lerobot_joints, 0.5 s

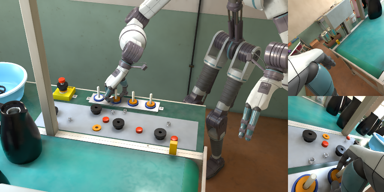R joints 42 37 -49 111 12 -76 57, 636 -128 18, -1 1 -100, 100 -6 -1, 20, tips 24 29 133, 26 85 136, 8 55 85. L joints 14 39 27 128 35 -96 21, 516 522 251, 0 0 -100, -94 -34 0, 119, tips 21 14 152, 30 -130 154, 6 -130 154. Torso joints 513. Base. Camera 1368 933 992, -53 -61 -59, -77 64 3
{"right_j1.pos": 42.1, "right_j2.pos": 36.6, "right_j3.pos": -49.0, "right_j4.pos": 110.8, "right_j5.pos": 11.8, "right_j6.pos": -75.8, "right_j7.pos": 57.2, "right_grip.pos": 17, "right_thumb_x.pos": 24.4, "right_thumb_y.pos": 29.4, "right_thumb_z.pos": 133.4, "right_index_x.pos": 25.8, "right_index_y.pos": 85.4, "right_index_z.pos": 135.5, "right_middle_x.pos": 8.4, "right_middle_y.pos": 55.0, "right_middle_z.pos": 85.1, "left_j1.pos": 13.6, "left_j2.pos": 39.0, "left_j3.pos": 26.8, "left_j4.pos": 127.9, "left_j5.pos": 34.5, "left_j6.pos": -96.2, "left_j7.pos": 21.2, "left_grip.pos": 100, "left_thumb_x.pos": 21.4, "left_thumb_y.pos": 13.5, "left_thumb_z.pos": 151.9, "left_index_x.pos": 29.9, "left_index_y.pos": -129.6, "left_index_z.pos": 153.6, "left_middle_x.pos": 5.8, "left_middle_y.pos": -130.1, "left_middle_z.pos": 154.5, "t1.pos": 512.6, "forward.pos": 0.0, "left.pos": 0.0, "turn_left.pos": 0.0}

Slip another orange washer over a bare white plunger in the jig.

{"right_j1.pos": 42.1, "right_j2.pos": 36.6, "right_j3.pos": -49.0, "right_j4.pos": 110.8, "right_j5.pos": 11.8, "right_j6.pos": -75.8, "right_j7.pos": 57.2, "right_grip.pos": 26, "right_thumb_x.pos": 24.4, "right_thumb_y.pos": 23.6, "right_thumb_z.pos": 133.4, "right_index_x.pos": 23.9, "right_index_y.pos": 95.0, "right_index_z.pos": 135.1, "right_middle_x.pos": 8.4, "right_middle_y.pos": 54.2, "right_middle_z.pos": 94.6, "left_j1.pos": 13.6, "left_j2.pos": 39.0, "left_j3.pos": 26.8, "left_j4.pos": 127.8, "left_j5.pos": 34.5, "left_j6.pos": -96.2, "left_j7.pos": 21.2, "left_grip.pos": 100, "left_thumb_x.pos": 21.3, "left_thumb_y.pos": 13.5, "left_thumb_z.pos": 151.9, "left_index_x.pos": 29.9, "left_index_y.pos": -129.6, "left_index_z.pos": 153.6, "left_middle_x.pos": 5.8, "left_middle_y.pos": -130.1, "left_middle_z.pos": 154.5, "t1.pos": 512.5, "forward.pos": 0.0, "left.pos": -0.1, "turn_left.pos": 0.0}
